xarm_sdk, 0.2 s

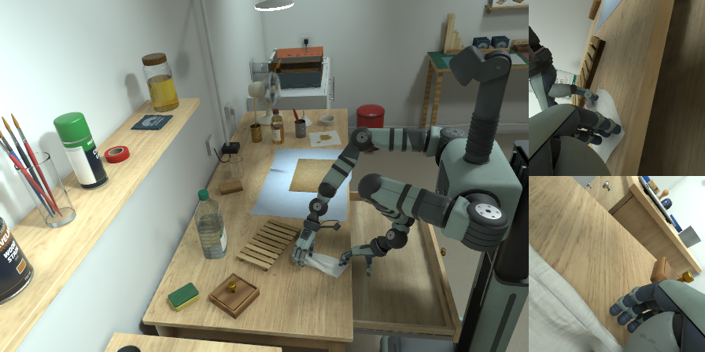R 559 24 797, 5 9 -99, 43 90 10, 50, tips 12 8 105, 18 71 105, 3 71 105, -11 71 102. L 378 37 787, 24 25 -94, -92 36 -14, 81, tips 13 10 103, 18 -81 106, 3 -90 105, -11 -90 103. Base. Camera 385 1050 1858, 23 -81 -54, -97 -21 -10
right.set_servo_cartesian([558.7, 23.9, 796.7, 174.1, 0.5, 154.1])
right.set_gripper_position(532)
right.move_thumb(12.1, 7.8, 105.2)
right.move_index(17.8, 70.7, 105.4)
right.move_middle(3.2, 71.0, 105.3)
right.move_ring(-10.7, 71.1, 101.9)
left.set_servo_cartesian([378.0, 37.2, 787.3, -171.7, 18.7, -108.6])
left.set_gripper_position(850)
left.move_thumb(12.5, 10.1, 103.0)
left.move_index(17.5, -80.6, 106.4)
left.move_middle(3.1, -89.9, 105.4)
left.move_ring(-10.8, -89.8, 102.5)
base.move(0.0, 0.0, 0.0)

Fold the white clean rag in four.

right.set_servo_cartesian([558.0, 21.6, 796.8, 167.0, 0.4, 154.0])
right.set_gripper_position(545)
right.move_thumb(12.7, 6.2, 104.7)
right.move_index(17.7, 70.1, 105.3)
right.move_middle(3.3, 70.5, 105.3)
right.move_ring(-10.7, 71.2, 101.8)
left.set_servo_cartesian([378.4, 37.1, 785.7, -172.1, 18.8, -108.7])
left.set_gripper_position(845)
left.move_thumb(12.5, 10.2, 103.0)
left.move_index(18.4, -79.9, 106.6)
left.move_middle(3.2, -90.0, 105.4)
left.move_ring(-10.0, -89.1, 102.6)
base.move(-0.1, 0.1, 0.0)
